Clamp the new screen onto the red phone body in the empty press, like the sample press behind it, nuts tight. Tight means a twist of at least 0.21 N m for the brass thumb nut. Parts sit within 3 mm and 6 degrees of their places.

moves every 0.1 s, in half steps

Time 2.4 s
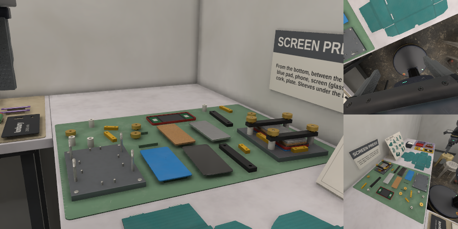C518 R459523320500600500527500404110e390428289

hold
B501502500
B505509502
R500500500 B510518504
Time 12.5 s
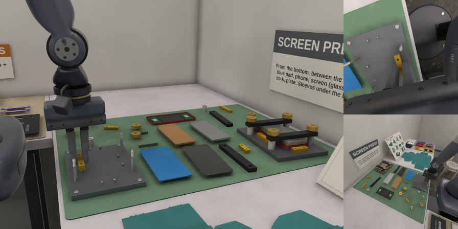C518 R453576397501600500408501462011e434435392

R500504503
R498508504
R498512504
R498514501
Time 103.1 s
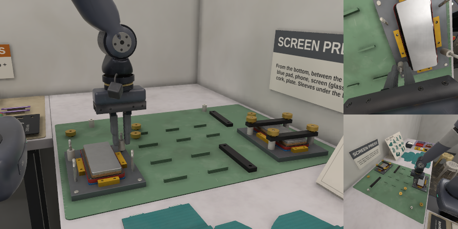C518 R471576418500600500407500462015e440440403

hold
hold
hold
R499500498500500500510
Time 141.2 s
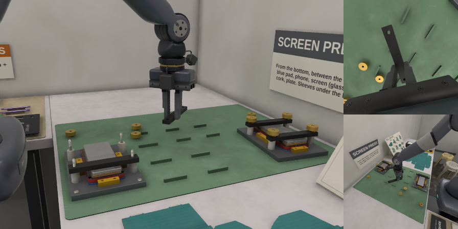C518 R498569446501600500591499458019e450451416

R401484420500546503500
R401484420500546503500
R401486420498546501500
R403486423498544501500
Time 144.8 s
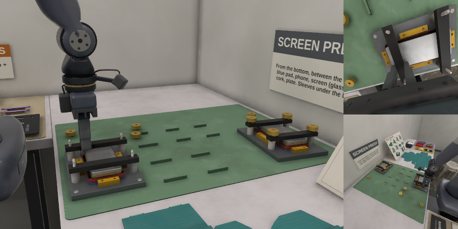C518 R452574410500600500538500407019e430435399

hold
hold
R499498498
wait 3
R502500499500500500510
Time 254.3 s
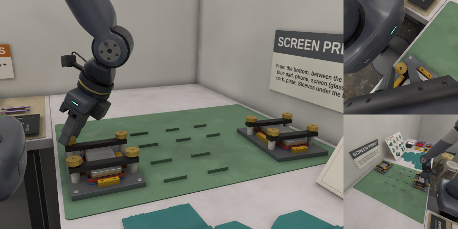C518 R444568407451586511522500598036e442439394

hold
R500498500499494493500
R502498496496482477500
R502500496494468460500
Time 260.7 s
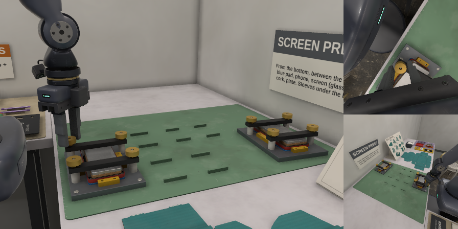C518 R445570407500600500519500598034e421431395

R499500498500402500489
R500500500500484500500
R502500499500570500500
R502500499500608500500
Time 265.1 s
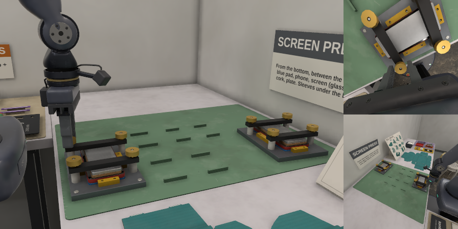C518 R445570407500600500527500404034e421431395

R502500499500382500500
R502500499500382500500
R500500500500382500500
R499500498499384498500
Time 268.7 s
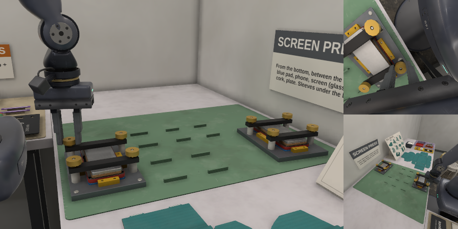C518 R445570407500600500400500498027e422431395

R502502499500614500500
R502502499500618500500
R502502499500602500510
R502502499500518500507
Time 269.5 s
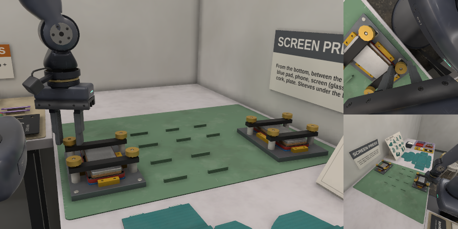C518 R445571407500600500400500492034e422431395

R500500500500382500500
R500500500500382500500
R502500499500382500500
R502498499500384500500
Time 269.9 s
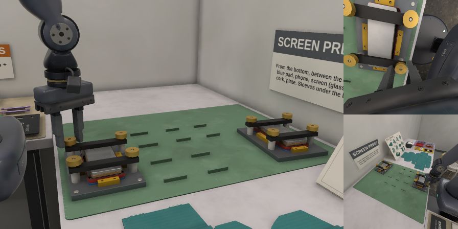C518 R445571407500600500444500417034e422431395

R500498500500382500500
R499500498500384500500
R499500498500386500500
R499500498500384500500
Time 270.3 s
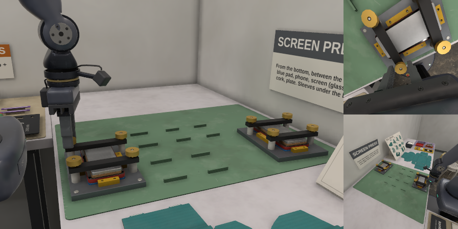C518 R445571407500600500528500404034e422431395

R502500499500384500500
R502500499500384500500
R500500500500382500500
R499500498500382500500
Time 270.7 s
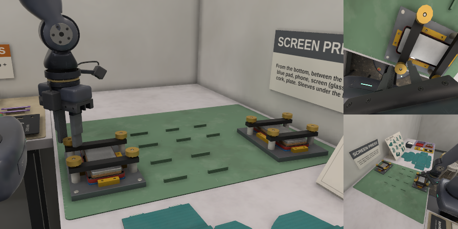C518 R445571407500600500592500461034e422431395

R499500498500382500500
R500500497499384498500
R502498499499386498500
R500498500500384500500
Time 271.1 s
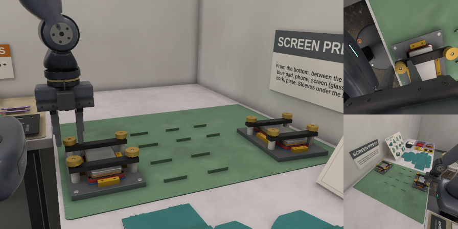C518 R445571407500600500588500547034e422431395

R500500500500384500500
R499500498500384500500
R499500498500382500500
R502500499500384500500
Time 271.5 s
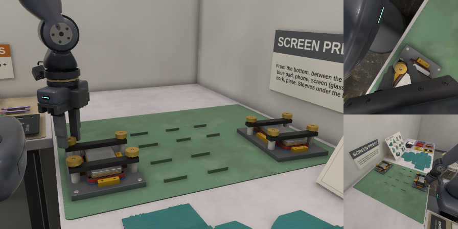C518 R445571407500600500520500598034e422431395

R502500499500392500500
R500500500500432500500
hold
hold
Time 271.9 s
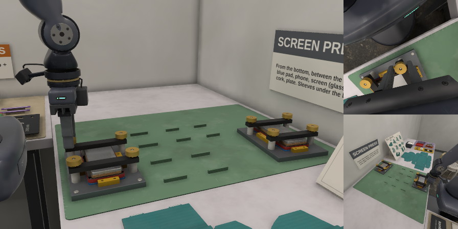C518 R445571407500600500479500598034e422432396

R499498498500500500500
hold
R502500499500508500489
R502500499500550500500
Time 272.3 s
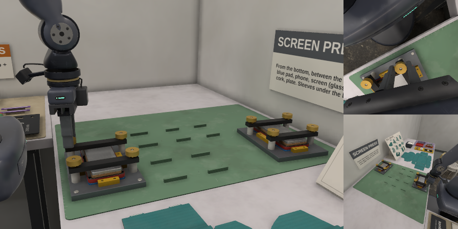C518 R445571407500600500486500599028e422431395

R500500500500594500500
R499500498500612500500
R500500500500616500500
R500500500500616500495
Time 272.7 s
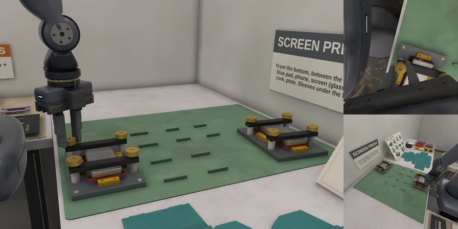C518 R445571407500600500565501576027e422432396

R500500500502614499500
R500500500502614499500
R500500500500618500500
R500500500500618500500
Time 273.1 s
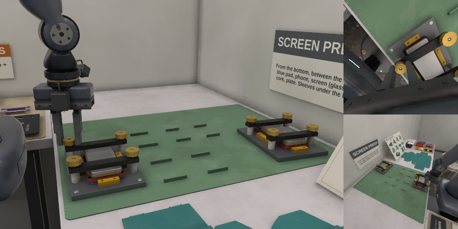C518 R445571407500600500600500497027e422432395

R500500500500614500500
R500500500500614500500
R501500502500618500500
R501500502500616500500
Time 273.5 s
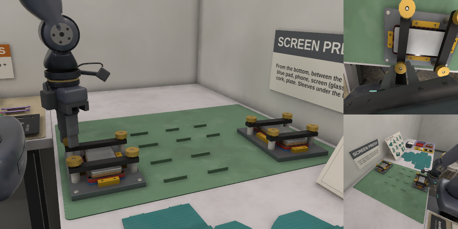C518 R444571407499600500570500429027e422432396

R503500500502616499500
R503500500502618499500
R502500499500618500500
R502500499500616500500
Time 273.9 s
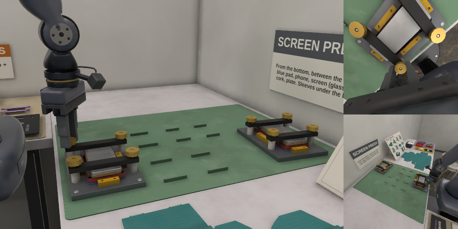C518 R444571407499600500479500402027e422432396

R502500499500618500500
R502500499500618500500
R502500499500616500500
R502500499500618500500
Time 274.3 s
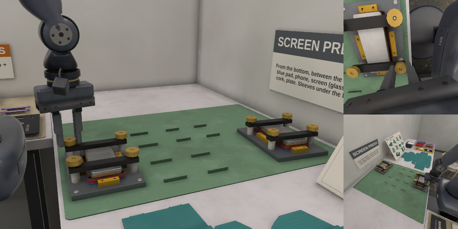C518 R445571407500600500411500454027e422432396

R502500499500618500500
R502500499500618500500
R500500497500616500500
R500500497500618500500
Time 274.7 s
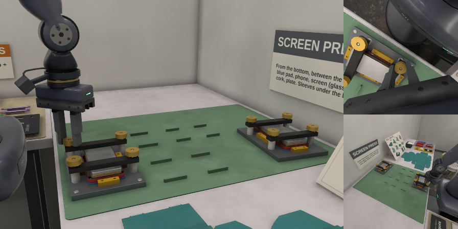C518 R445571407500600500409500541027e422432396

R500500497500602500510
R500500497500518500507
R500500500500430500500
R500500500500390500500
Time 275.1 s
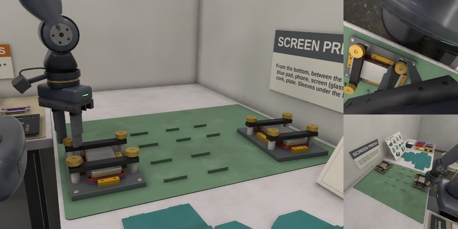C518 R445571407500600500406500535034e422432396

R500500500500380500500
R499500498500382500500
R499500498500382500500
R502498499500380500500
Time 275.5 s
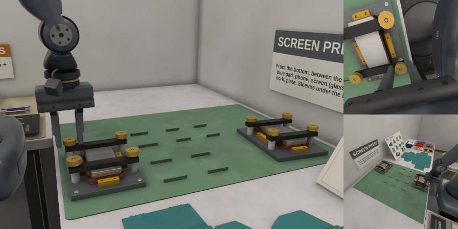C518 R445571407500600500414500449034e423432396

R502498499500384500500
R500500500500384500500
R499500498500382500500
R499500498500380500500
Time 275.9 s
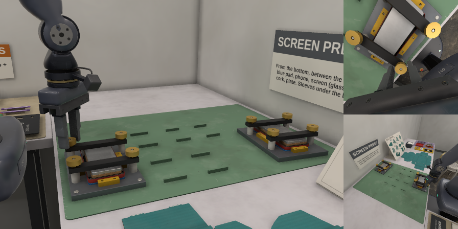C518 R445571407500600500486500401034e422432396

R499500498500382500500
R502500499500382500500
R502500499500384500500
R500500500500384500500
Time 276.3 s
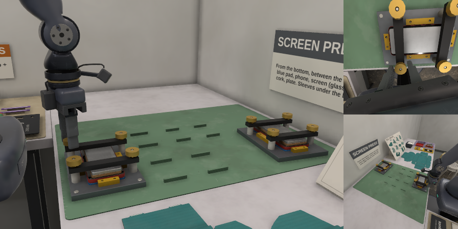C518 R445571407500600500568500427034e423432396

R499498498500380500500
R499498498500380500500
R500500500500384500500
R502500499500382500500
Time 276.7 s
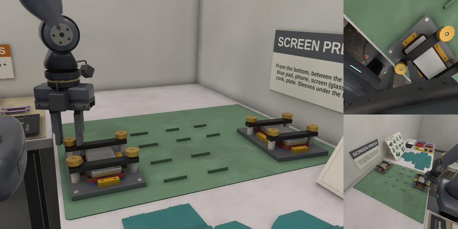C518 R445571407499600500600500507034e422432396

R502500499500398500488
R499500498500480500500
R499500498500572500500
R500500500500612500500
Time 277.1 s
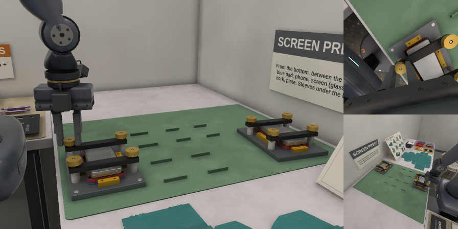C518 R445571407499600500600501502026e423432396

R500500500500618500500
R500500500500620500495
R502500499500620500500
R502500499500618500500
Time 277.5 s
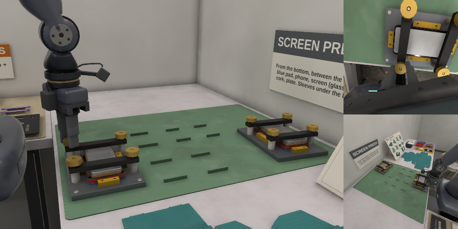C518 R445571407499600500572501430025e423432396

R502500499500618500500
R502500499500620500500
R502500499500620500500
R502500499500616500500
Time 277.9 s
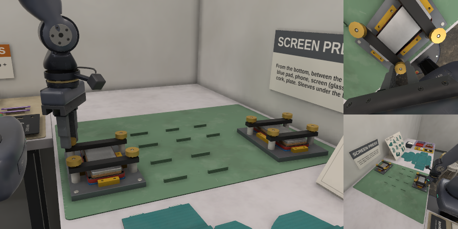C518 R445571407500600500479500402025e423432396

R502500499500612500500
R502500499500596500500
R502500499500578500500
R502500499500568500500
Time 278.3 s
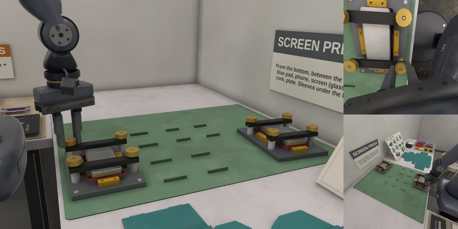C518 R445571407500600500422500437025e423432396

R502500499500566500500
R502500499500568500500
R502500499500564500500
R500500500500492500500
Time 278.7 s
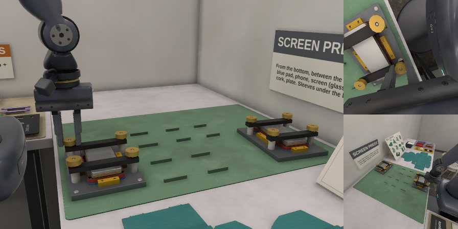C518 R445571407500600500403500475026e423432396

hold
hold
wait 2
R502500499500508500500
R502500499500518500500
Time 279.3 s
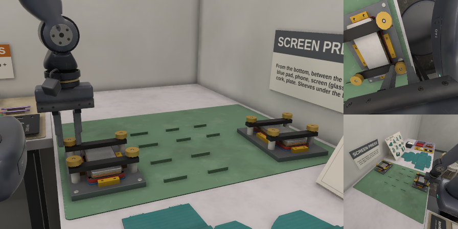C518 R445571407500600500407500463025e423432396

R500500500500518500500
hold
hold
R500500500500502500511
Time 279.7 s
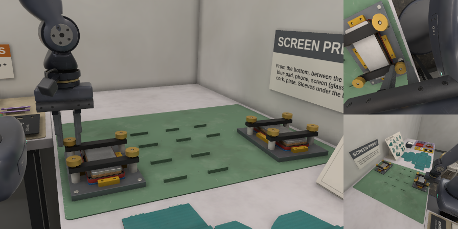C518 R445571407500600500405500470025e423432396

hold
hold
hold
hold
hold
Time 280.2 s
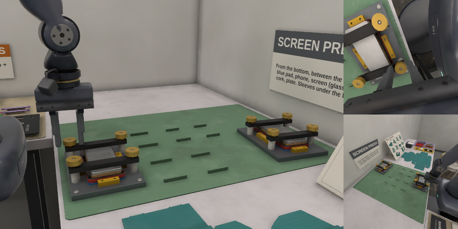C518 R445571407500600500405500470036e423432396

R500472497
R500442497
R502428499
R507428502
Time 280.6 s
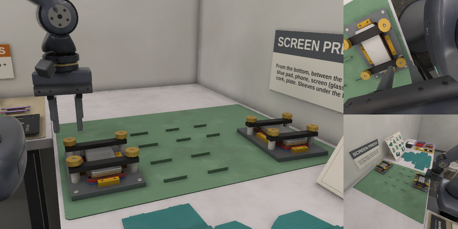C518 R445561407500600500405500470036e409428389

R519424507
R525422510
R525432510
R524444509
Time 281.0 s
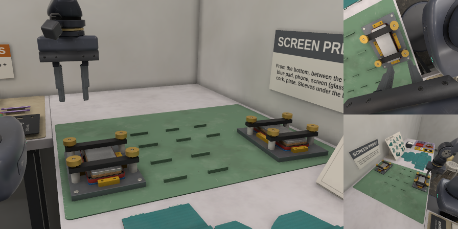C518 R449545409500600500405500470036e395428382

R515470505
R506492500
hold
hold
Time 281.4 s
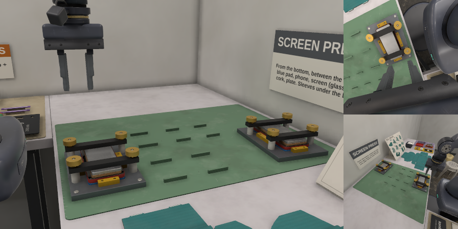C518 R451541410500600500405500470036e394428381

hold
hold
hold
hold
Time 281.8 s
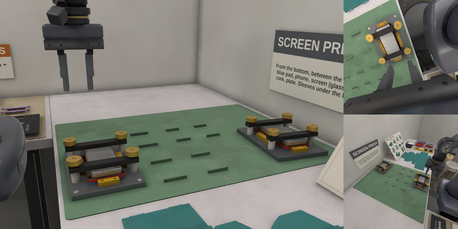C518 R451541410500600500405500470036e394428381

hold
hold
hold
hold
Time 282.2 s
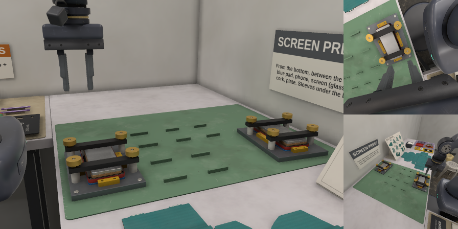C518 R451541410500600500405500470036e394428381

done
